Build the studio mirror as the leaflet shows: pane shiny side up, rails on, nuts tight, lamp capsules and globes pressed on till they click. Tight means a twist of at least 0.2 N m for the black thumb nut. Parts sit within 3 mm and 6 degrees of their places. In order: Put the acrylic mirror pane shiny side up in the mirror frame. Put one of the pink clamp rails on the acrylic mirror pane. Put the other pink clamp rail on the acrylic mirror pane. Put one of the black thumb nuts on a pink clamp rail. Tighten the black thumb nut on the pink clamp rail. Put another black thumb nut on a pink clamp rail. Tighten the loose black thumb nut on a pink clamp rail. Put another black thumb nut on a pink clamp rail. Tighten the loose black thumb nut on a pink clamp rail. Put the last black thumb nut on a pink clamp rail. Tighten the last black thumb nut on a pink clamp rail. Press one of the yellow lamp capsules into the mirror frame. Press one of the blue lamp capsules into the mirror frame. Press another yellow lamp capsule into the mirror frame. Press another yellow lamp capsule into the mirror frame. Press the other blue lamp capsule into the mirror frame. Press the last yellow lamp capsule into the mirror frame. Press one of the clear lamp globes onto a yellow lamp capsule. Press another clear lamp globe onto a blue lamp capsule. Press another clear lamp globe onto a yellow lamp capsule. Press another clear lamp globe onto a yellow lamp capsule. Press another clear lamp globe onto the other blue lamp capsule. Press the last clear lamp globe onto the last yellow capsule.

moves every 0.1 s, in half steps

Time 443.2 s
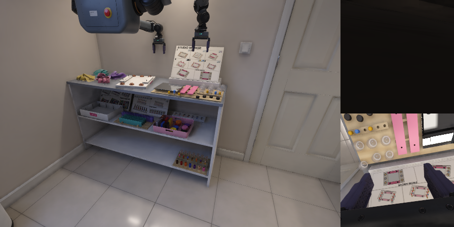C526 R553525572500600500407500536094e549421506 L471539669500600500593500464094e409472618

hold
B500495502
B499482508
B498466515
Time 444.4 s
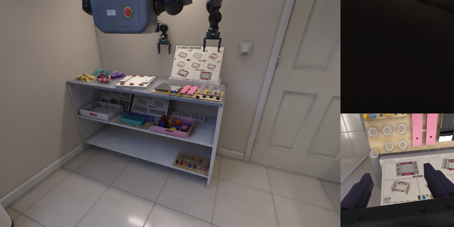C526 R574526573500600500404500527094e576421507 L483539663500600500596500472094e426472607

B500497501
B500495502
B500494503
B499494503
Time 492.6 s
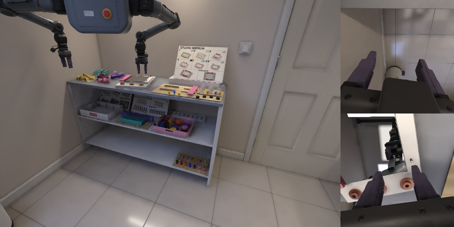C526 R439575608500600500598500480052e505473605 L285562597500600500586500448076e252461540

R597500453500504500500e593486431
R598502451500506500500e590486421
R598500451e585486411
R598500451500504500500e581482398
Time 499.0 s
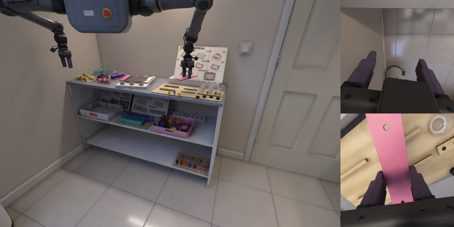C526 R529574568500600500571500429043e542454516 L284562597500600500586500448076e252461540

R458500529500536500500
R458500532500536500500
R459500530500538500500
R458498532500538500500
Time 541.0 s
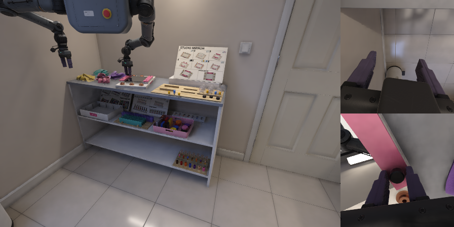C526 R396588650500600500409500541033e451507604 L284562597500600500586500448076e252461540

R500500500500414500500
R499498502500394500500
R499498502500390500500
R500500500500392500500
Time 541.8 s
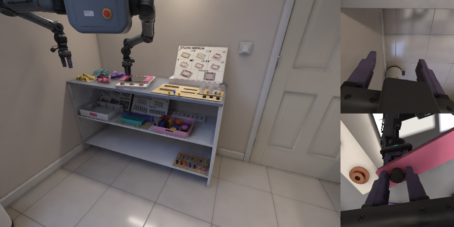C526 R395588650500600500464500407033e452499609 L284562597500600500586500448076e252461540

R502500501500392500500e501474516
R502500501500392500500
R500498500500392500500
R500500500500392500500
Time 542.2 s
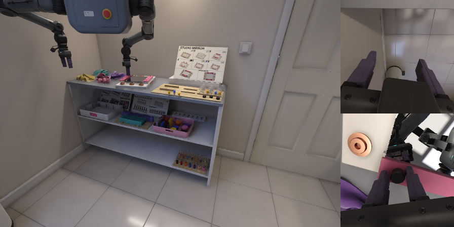C526 R396588650500600500545500410033e452494612 L284562597500600500586500448076e252461540

R500500500500390500500
R500500500500390500500
R500500500500390500500
R500498500500392500500
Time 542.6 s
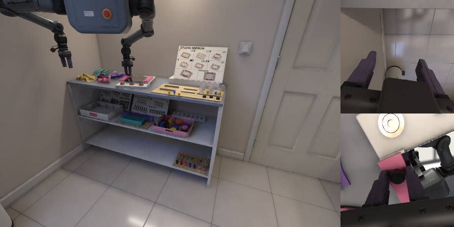C526 R396588650500600500593500464033e451489614 L284562597500600500586500448076e252461540

R500498500500392500500
R500500500500392500500
R500500500500390500500
R498500499500390500500e486466510
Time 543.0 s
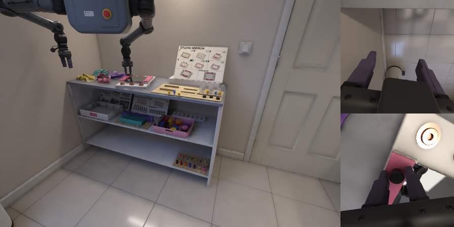C526 R396588650500600500585500553033e450484616 L284562597500600500586500448076e252461540

R500500500500392500500
R502500501500392500500
R500500500498398499500
R500498500500438500500
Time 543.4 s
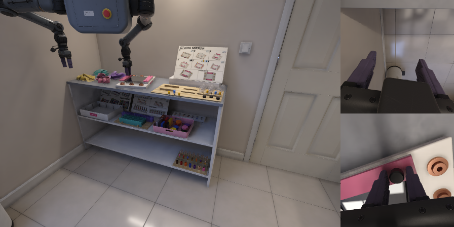C526 R396588650500600500524500597033e447477617 L284562597500600500586500448076e252461540

R500498500500480500500
R502500501
R497500500500500500467
hold
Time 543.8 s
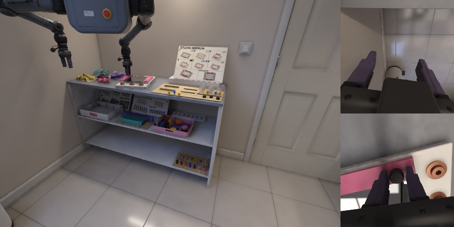C526 R396588650500600500520500598033e446476617 L284562597500600500586500448076e252461540

R500500500
hold
hold
hold
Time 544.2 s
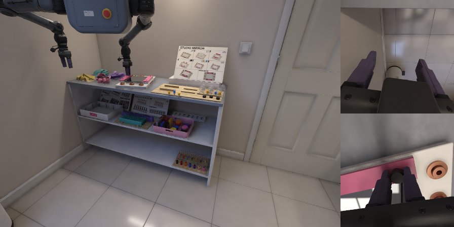C526 R395588650500600500520500598025e446476617 L284562597500600500586500448076e252461540

R502500501500508500500
R502500501500546500500
R502500501500588500500
R502500501500606500500
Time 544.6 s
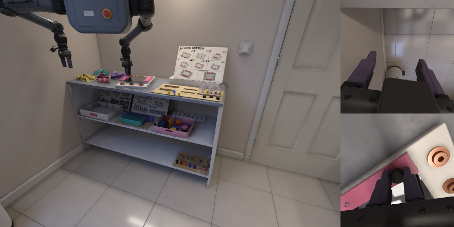C526 R395588650500600500561500579025e448479617 L284562597500600500586500448076e252461540

R502500501500608500500
R502500501500608500500
R500500500500610500500
R500502500501610498500
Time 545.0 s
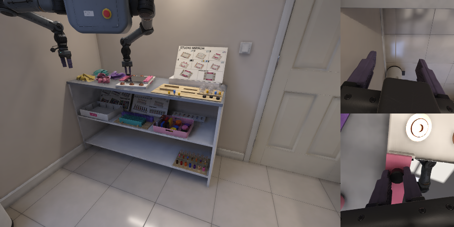C526 R396588650500600500600500508025e450486615 L284562597500600500586500448076e252461540

R500502500500608500500
R500500500500608500500
R500500500500608500500
R500500500500610500500
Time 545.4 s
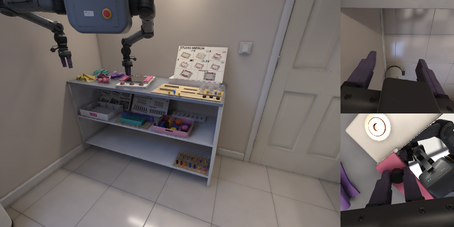C526 R396588650500600500573500432025e452491613 L284562597500600500586500448076e252461540

R500500500500610500500
R499500502500608500500
R499500502500608500500
R499500502500610500500
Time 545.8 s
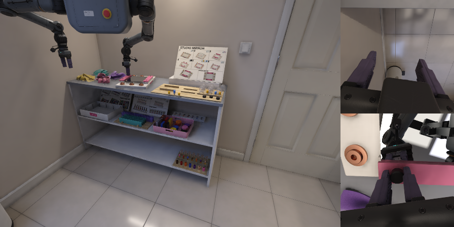C526 R396588650500600500499500400025e452497610 L284562597500600500586500448076e252461540

R499500502500610500500
R499500502500608500500e500514493
R499500502500608500500
R499500502501608498500
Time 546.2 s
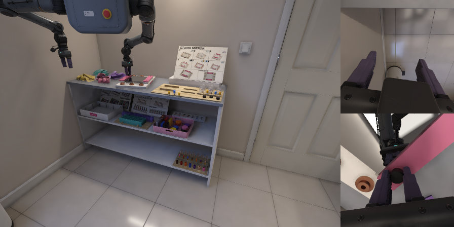C526 R396588650500600499432499426025e452501608 L285562597500600500586500448076e252462540

R499500502501608498500
R499500502502610501500
R499500502502610501500
R499500502500608500500
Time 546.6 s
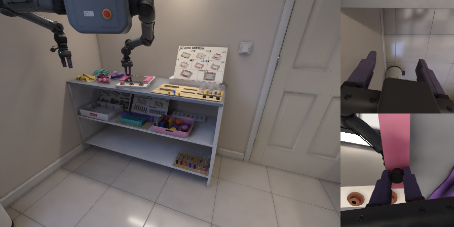C526 R396588650500600500401500511025e451505606 L284562597500600500586500448076e252461540

R499500502500600500500
R499500502500564500500
hold
hold
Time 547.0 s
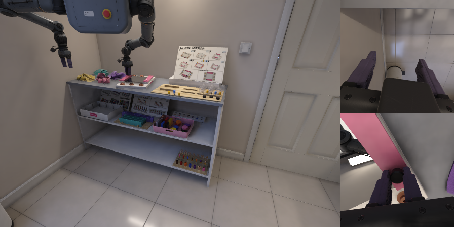C526 R396588650500600500412500547024e450507604 L285562597500600500586500448076e252461540

R499500502500500500500
hold
R499500502500498500510
R499500502500498500508
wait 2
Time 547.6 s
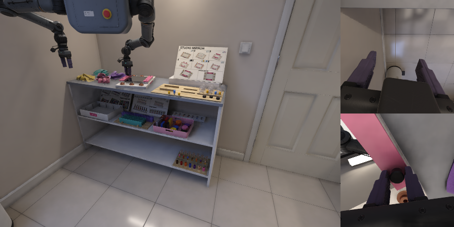C526 R396588650500600500412500548035e451507604 L284562597500600500586500448076e252461540

R500502500500492500500
R501502498500454500500
R501500498500412500500
R500498500500394500500
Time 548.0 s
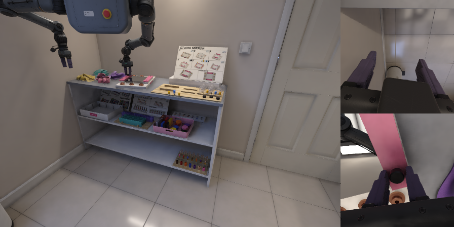C526 R396589650500600500401500515032e451506605 L284562597500600500586500448076e252461540

R500498500500394500500
R500500500500394500500e502476514
R500500500500392500500
R500500500500392500500
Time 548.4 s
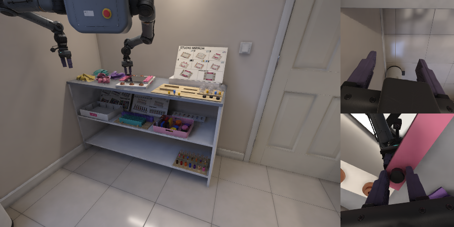C526 R396588650500600500422500438032e452501608 L284562597500600500586500448076e252461540

R500500500500392500500
R502500501500392500500
R502500501500394500500
R500500500500394500500
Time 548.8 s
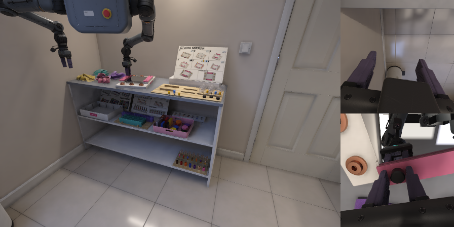C526 R396589650500600500492500400032e452497610 L284562597500600500586500448076e252461540

R500500500500392500500
R500498500500392500500
R500500500500392500500
R500500500500392500500
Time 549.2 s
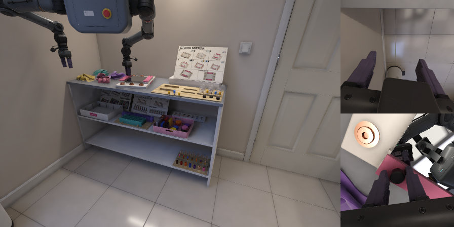C526 R396589650500600500568500427032e452493612 L284562597500600500586500448076e252461540

R500500500500394500500e492470514
R500500500500394500500
R500498500500392500500
R498498499500392500500
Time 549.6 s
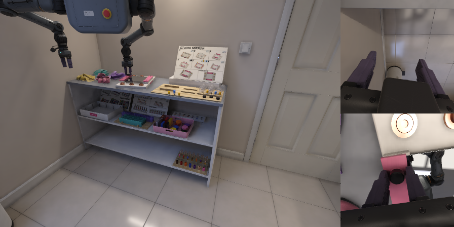C526 R396589650500600500600500500033e451487615 L284562597500600500586500448076e252461540

R499500502500392500500
R500500500500392500500
R501500498500392500500
R500500500500394500500
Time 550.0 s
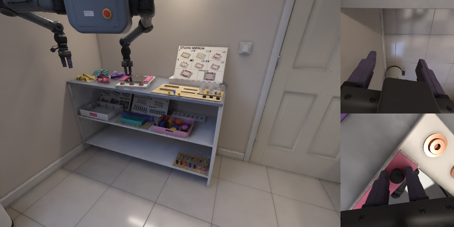C526 R396589650500600500568500573032e449481616 L284562597500600500586500448076e252461540

R500500500500394500500
R500498500498392499500
R502498501498392499500
R500500500500392500500e492478501
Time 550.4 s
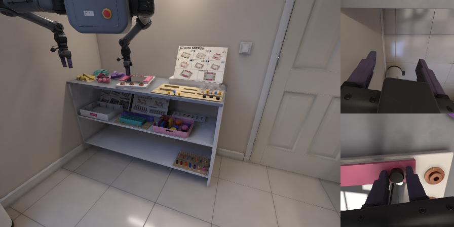C526 R396588650500600500492500600032e445474617 L284562597500600500586500448076e252461540

R500500500500400500500
R500500500500438500500
hold
hold
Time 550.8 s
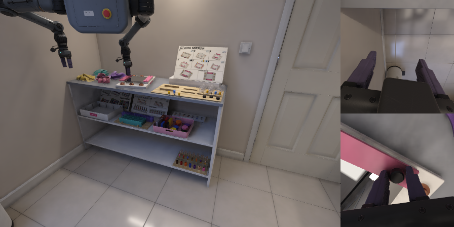C526 R395588650500600500447500585032e444471618 L284562597500600500586500448076e252461540

R502500501500500500467
hold
hold
hold
hold
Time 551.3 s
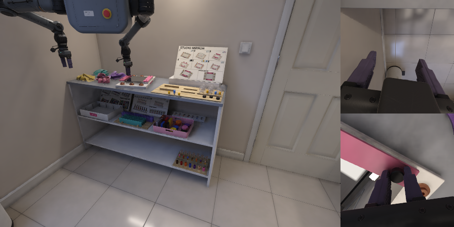C526 R396588650500600500447500585025e444471618 L284562597500600500586500448076e252461540

hold
R499500502500508500500
R499500502500544500500
R499500502500582500500
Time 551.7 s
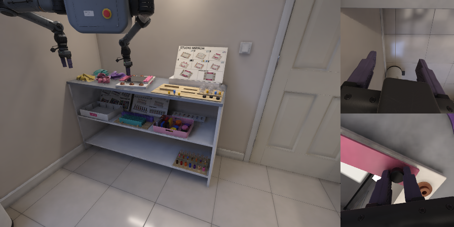C526 R396588650500600500453500588024e444473617 L285562597500600500586500448076e252461540

R499500502500598500500
R499500502502600501500
R499500502502602501500
R499500502502602501500
